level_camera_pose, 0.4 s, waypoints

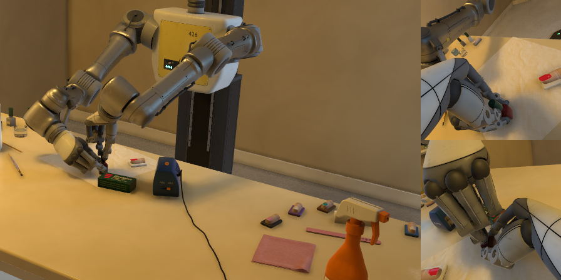R -257 616 1505, 79 59 16, 20 0 -98, 6, tips 16 36 134, 19 68 135, 7 48 67, -11 46 60. L -257 574 1505, -2 100 3, 60 3 -80, 8, tips 16 -34 134, 17 -67 136, 7 -49 68, -11 -46 61. Camera 637, 3 32 95, 100 -8 0
R436654626579559516520500402006t500500500i500500500m500500500r500500500 L436644626498600503560503420008t500500500i500500500m500500500r500500500

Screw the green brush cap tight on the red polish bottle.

R436655626579559515519500402000t502532485i504466484 L436643626499600500598501482013t499503500i499497500m500501510r500503510
